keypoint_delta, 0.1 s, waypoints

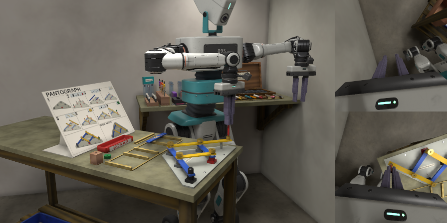R 251 311 1186, 0 100 0, -85 0 -53, 6. L 650 267 1433, 0 100 0, -99 0 -14, 31. Base. Camera 435, 0 22 98, 100 2 0

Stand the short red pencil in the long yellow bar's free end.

R500506500494500497505500503 L500501501501499498501499499 B500500500
